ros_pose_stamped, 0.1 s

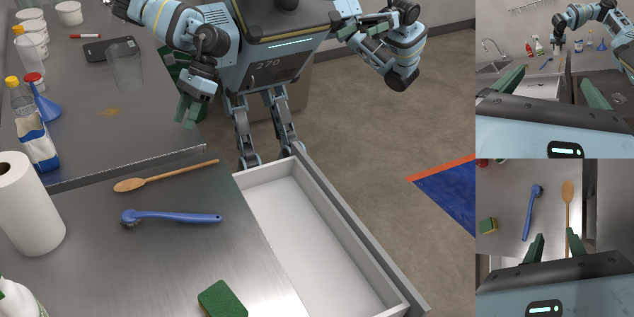R 498 -480 1082, 27 -51 -81, -96 -20 -19, 44. L 408 75 1175, 18 -98 -7, -90 -13 -41, 110. Camera 1248 -633 1665, -67 27 -69, 38 93 -1
right_pose: {position: {x: 0.4980, y: -0.4797, z: 1.0819}, orientation: {x: 0.722, y: -0.622, z: 0.283, w: 0.111}}
right_gripper: {position: 0.0441}
left_pose: {position: {x: 0.4082, y: 0.0750, z: 1.1754}, orientation: {x: 0.451, y: -0.576, z: 0.603, w: 0.319}}
left_gripper: {position: 0.1100}

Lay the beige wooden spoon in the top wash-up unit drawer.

right_pose: {position: {x: 0.4999, y: -0.4795, z: 1.0616}, orientation: {x: 0.699, y: -0.669, z: 0.225, w: 0.118}}
left_pose: {position: {x: 0.4082, y: 0.0750, z: 1.1754}, orientation: {x: 0.451, y: -0.576, z: 0.602, w: 0.320}}
